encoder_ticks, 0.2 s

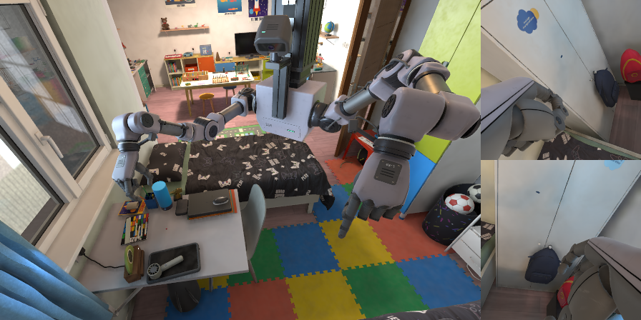R joints 84 -2 42 23 -92 -7, 747 -166 677, -7 24 -97, 93 36 2, 39, tips 15 9 117, 24 83 118, 5 44 74, -11 40 66, -27 38 60. L joints -22 145 68 -22 50 164, 593 425 801, 0 0 -100, -100 0 0, 0, tips 32 -78 95, 26 -107 124, 5 -40 64, -11 -38 59, -27 -36 55. Torso joints 738. Base. Camera 955 409 1178, -63 -48 -61, -58 81 -5
3001,2030,2528,2307,1003,1972,39,15,9,117,24,83,118,5,44,74,-11,40,66,-27,38,60,1795,3702,2825,1794,2617,3914,0,32,-78,95,26,-107,124,5,-40,64,-11,-38,59,-27,-36,55,738,0,0,2048

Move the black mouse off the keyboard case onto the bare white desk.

2930,2048,2565,2326,1030,1942,39,15,9,117,24,83,118,5,44,75,-11,41,66,-27,38,60,1795,3702,2825,1794,2617,3915,0,32,-78,95,27,-110,122,5,-40,64,-11,-37,59,-26,-36,55,738,0,0,2048
